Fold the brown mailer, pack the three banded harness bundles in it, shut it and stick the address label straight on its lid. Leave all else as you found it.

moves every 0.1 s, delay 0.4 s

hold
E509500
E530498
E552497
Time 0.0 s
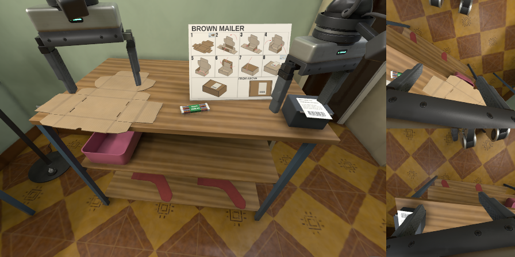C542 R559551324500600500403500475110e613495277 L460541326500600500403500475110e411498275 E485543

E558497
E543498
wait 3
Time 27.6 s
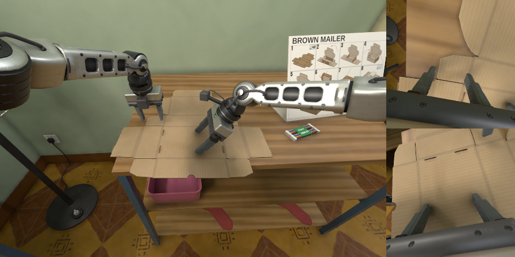C542 R506601348441581500500500600086e589534301 L465598375506599511600494499060e433523306 E500542

R499486499502498499500 L503492498499500500500
R500487494509491495500 L511490491496500501500
R501492490517484490500 L519490485493500502500
R501496487521480487500 L524490481492500502500
R500497486521479487492 L526491481491500501507
R500497485521479487500e492472499 L526494482492500501500
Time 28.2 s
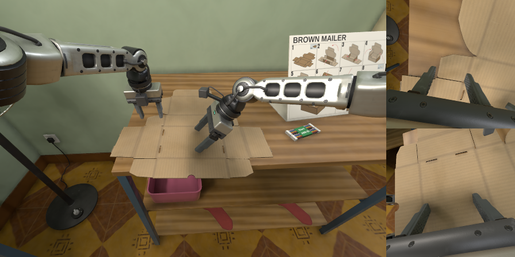C542 R506597347443582500499499600087e589531301 L465595374506599510600494499060e433521306 E500542

R500497486522479487489 L526497483493500501505
R499496486522479486500 L527500483493500501500
R500496486521479486495 L527502484494500501500
R499496486521479487500 L527503485495500501500
R498497485521479487495 L527503485495500501505
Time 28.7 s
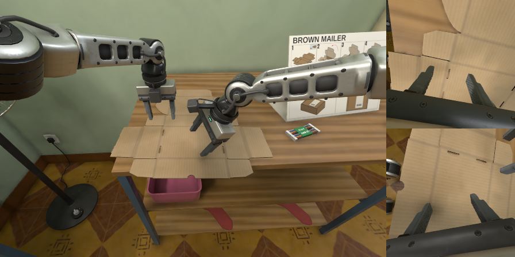C542 R506595341458590513465471589079e588518300 L476591366503600497600497500067e441519306 E500542

R498499479518480485500 L526505486494500501500
R496502472514481482496 L524507487495500500500
R494508464510482478500 L517510490497500500500
R493513457506483476495e445487503 L510513494499500500504
R493514457505484475500 L505517497
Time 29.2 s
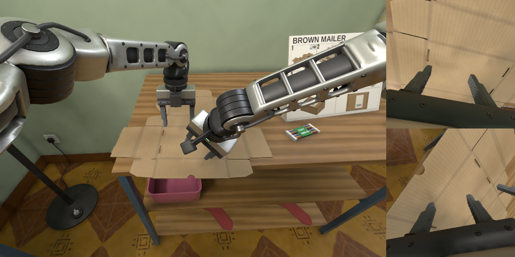C542 R506593333471589536426455550065e582506299 L491591357501599485600499500076e452521307 E500542

R495515463505485477496 L504519498
R496516481504491486500 L503519498
R498517501504497495500 L503518498
R500519513504500500500 L502513499
R500518516504500501500e500520508
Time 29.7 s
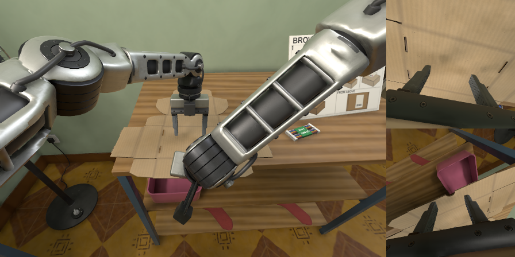C542 R503597312493587548401488508056e557500300 L501597351500598479600500500080e458526307 E500542

R500511514503500500500e504517507
R500503511502500500500e506510504
R500496508502500501500
R500492505502500501500
R501489504502500500500
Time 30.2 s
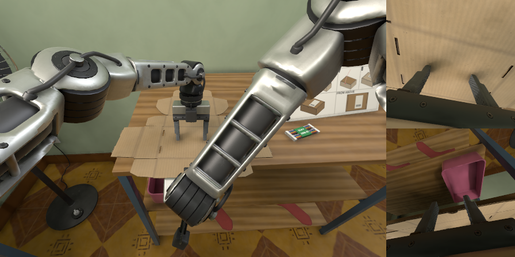C542 R502606311500583556400500500052e545507303 L501602351500598480600500500080e460529307 E500542

R501487505502500500500
R501485507503500500500
R500485508503500500500
R500484509504501500500 L502512499499501500500
R500484510504500500500
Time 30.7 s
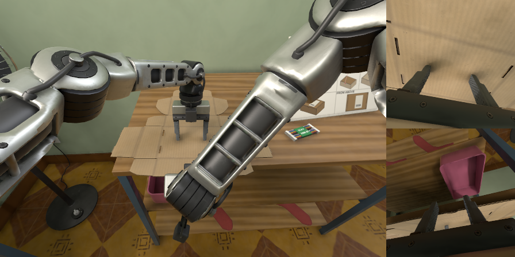C542 R502604314499581559400499500051e548508303 L501601351500598480600500500080e459529307 E500542

R500486514503500500500
R500488516
R500488520
R500488522
R500491525
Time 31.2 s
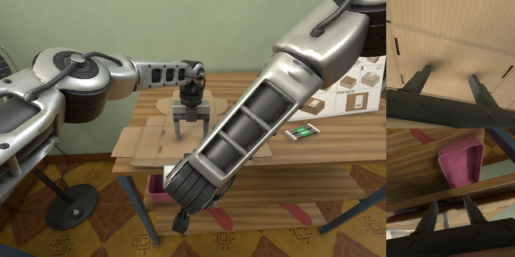C542 R502596318499577563400499500052e550502302 L502601351500598480600500500080e460529307 E500542

R500495527
R501501527
R500506527
R500511525
R501513521
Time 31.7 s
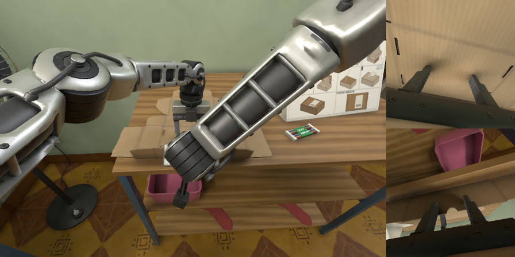C542 R502590327500577564400499500052e554499300 L502601352500598480600500500080e460529307 E500542

R501510513
hold
hold
hold
R501490486
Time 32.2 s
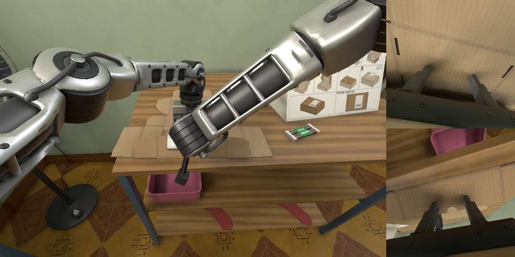C542 R502593339500577564400499500051e556503302 L502601351500598480600500500080e460529307 E500542

R502477469499501502500e506478490
R502473467496504509500e517476488
R502474477493507515500 L501511498
R502481495489510520500
R501489511486512523500 L500508499
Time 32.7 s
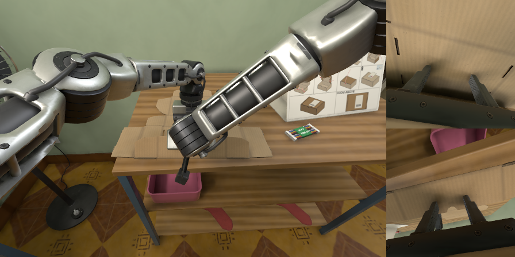C542 R502591337500576564400500500052e556501302 L502601351500598480600500500080e460529307 E500542

R501495519485513524500 L494496503500500500500
R502497519485514523503 L486484509501500500500
R503500515483517519500 L474482518505500499500
R503502511481519514504 L467489522508500498500
R503505511480519512500 L463496524509500498500
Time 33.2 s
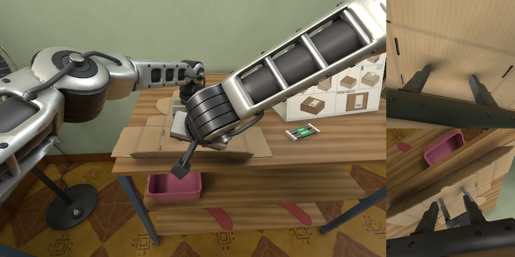C542 R503579329485583554406472517052e572496297 L501601351500598480600500500080e460529307 E500542

R503506510480520512505 L462497525510500499492e473490499
R503507510480520513500 L463497525510500499500e475490497
R503507510480520513505 L463497524510500498495
R503506511480519512500 L464499523510500498500
R502506510479519512506 L468501521509500499493
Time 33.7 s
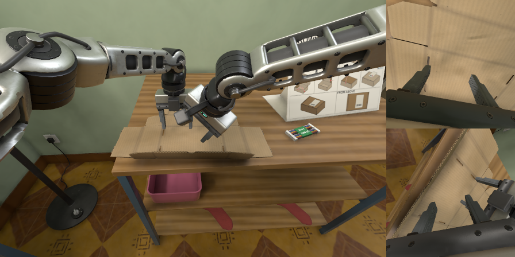C542 R504579336471589535428456554059e585506298 L489595359502599488600498501080e448523307 E500542

R502506510480520512500 L478508514506500499500
R502507509480520512505 L489515506
R501510508482517511500 L496511502
R501514508486514509505
R501523506492508505500 L500500500
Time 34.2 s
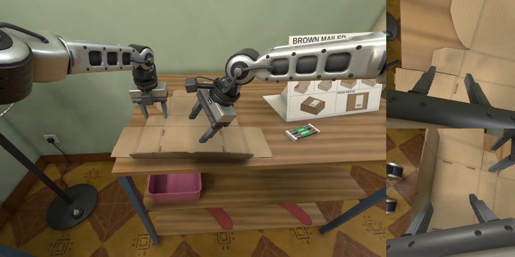C542 R506583343456589510470475592075e589517299 L468595373505600509600495500060e435521306 E500542

R501531503e497517502
R500531501e496513502
R500525501501500500500
R500521500
R501518500
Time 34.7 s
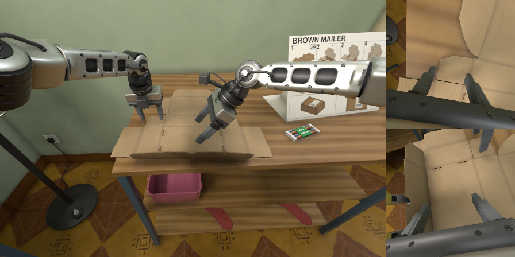C542 R507590347443582500500500600085e590529300 L465599375506599511600494500060e433524306 E500542

R501515499
hold
hold
hold
L500505502
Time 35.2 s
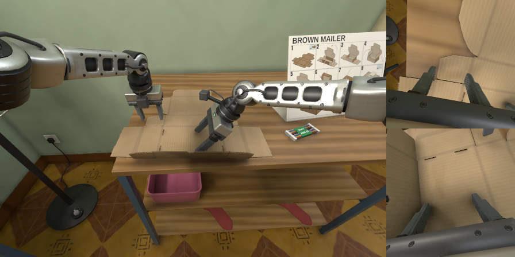C542 R506601348441581500500500600085e589534302 L465598375506599511600494500060e433523306 E500542

L500508503
L499509503
L500508503
L504506502
L508503501
